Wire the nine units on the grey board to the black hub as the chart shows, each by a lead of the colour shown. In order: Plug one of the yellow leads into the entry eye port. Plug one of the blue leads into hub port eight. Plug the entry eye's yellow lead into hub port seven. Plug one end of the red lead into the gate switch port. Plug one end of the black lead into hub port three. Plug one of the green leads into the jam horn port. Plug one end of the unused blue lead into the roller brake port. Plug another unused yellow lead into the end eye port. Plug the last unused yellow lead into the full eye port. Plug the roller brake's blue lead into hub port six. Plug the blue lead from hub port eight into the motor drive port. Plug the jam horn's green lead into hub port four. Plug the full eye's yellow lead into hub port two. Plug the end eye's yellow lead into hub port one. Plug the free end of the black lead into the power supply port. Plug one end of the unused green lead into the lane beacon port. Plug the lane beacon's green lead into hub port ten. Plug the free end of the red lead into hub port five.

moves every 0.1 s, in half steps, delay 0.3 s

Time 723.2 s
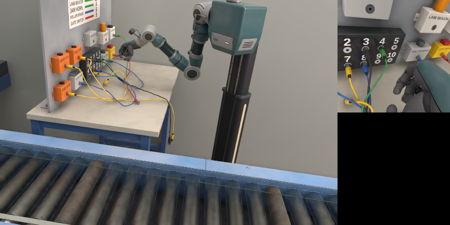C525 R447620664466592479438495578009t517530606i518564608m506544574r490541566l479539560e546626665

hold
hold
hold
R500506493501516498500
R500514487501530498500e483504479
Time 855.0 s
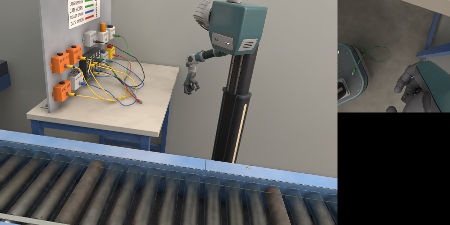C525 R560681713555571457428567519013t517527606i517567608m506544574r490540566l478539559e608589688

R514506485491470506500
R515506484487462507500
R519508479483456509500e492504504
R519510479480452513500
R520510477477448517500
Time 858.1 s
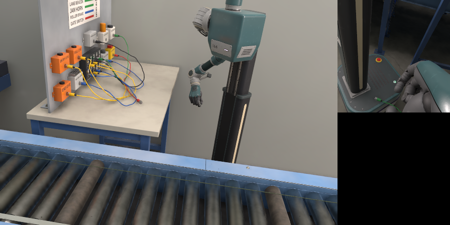C525 R572701700536592488470500405013t517527606i517567608m506544574r490540566l478539559e602601694

R500544497e500546500
R500542500e500546500
R501544498e500546500
R500548497e497548500
R500546497e497546500
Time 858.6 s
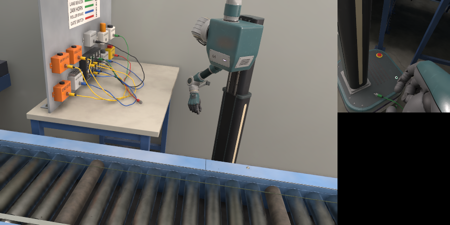C525 R572714701536592488470500405013t517527606i517567608m506544574r490540566l478539559e602613694

R498542499e497544500
R500540500e499542502
R501542498e499544502
R500542497e499544502
R500544497e497546500
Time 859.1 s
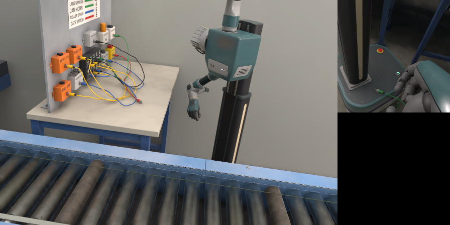C525 R572726701536592488470500405013t517527606i517567608m506544574r490540566l478539559e601625694

R498544499e497544500
R500542500e499544502
R501544498e499544502
R500542497e500544500
R500542497e500544500
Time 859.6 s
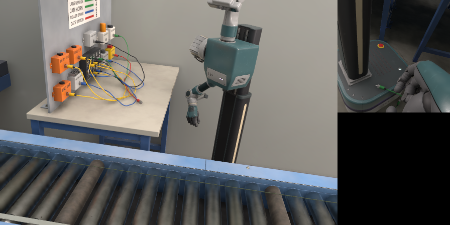C525 R572737701536592488470500405013t517527606i517567608m506544574r490540566l478539559e601637694

R498544499e500546500
R500546500e497548500
R498544499e497546500
R500540497e500542500
R500542497e500544500
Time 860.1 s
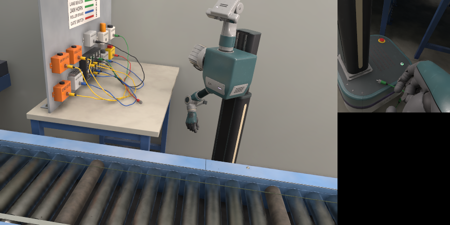C525 R572749701536592488470500405013t517527606i517567608m506544574r490540566l478539559e601648694

R501544498e499546502
R500546500e497546500
R500544500e497544500
R498540499e500542500
R500542497e500544500
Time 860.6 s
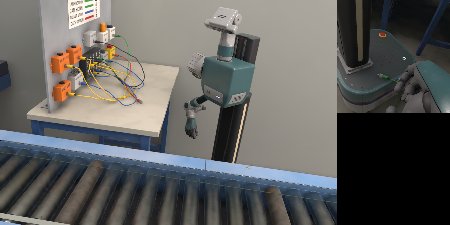C525 R572761700536592488470500405013t517527606i517567608m506544574r490540566l478539559e601660694

R501546498e497546500
R501544498e497544500
R498540499e499542502
R498542499e500544500
R500544500e500546500
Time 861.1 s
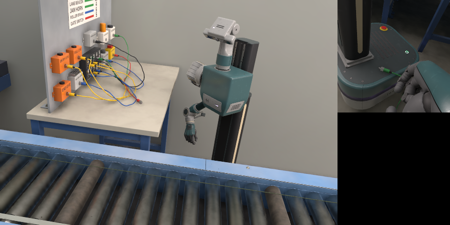C525 R572772700536592488470500405013t517527606i517567608m506544574r490540566l478539559e601671694

R501544498e500546500
R501542498e500544500
R498538499e502542501
R498532499e504538501
R500526500e504530501
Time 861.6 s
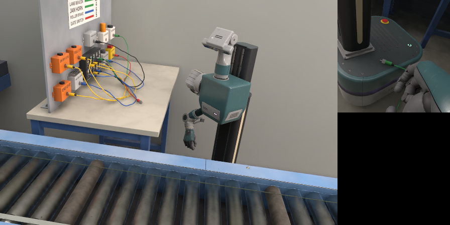C525 R572783700536592488470500405013t517527606i517567608m506544574r490540566l478539559e602683694

R501520498e500522500
R498514499e497514500
hold
hold
R501500498
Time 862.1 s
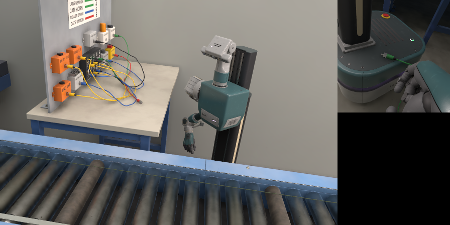C525 R572790700536592488470500405013t517527606i517567608m506544574r490540566l478539559e602690694

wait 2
R491510463
R483520424500498497500
R477526405499496494500
R479524406498496493500
R479526406499496494500
